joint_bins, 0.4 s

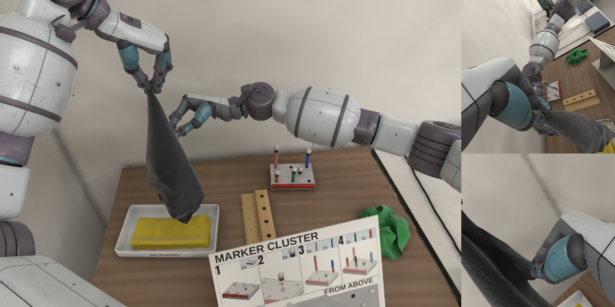R joints 81 17 -71 75 131 -32 2, 745 258 401, -45 82 -34, 82 54 20, 0, tips 20 47 154, 25 65 155, 7 60 154. L joints 90 49 -39 92 102 -97 -44, 686 275 578, 14 2 -99, -8 100 0, 0, tips 19 -46 154, 27 -62 155, 6 -58 153. Torso joints 530. Base. Camera 28 240 931, 73 -14 -66, -24 -97 -6

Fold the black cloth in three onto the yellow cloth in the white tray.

128 128 128 128 128 128 128 0 128 128 128 128 128 128 128 128 128 128 128 128 128 128 128 128 1 128 128 128 128 128 128 128 128 128 128 128 128 128
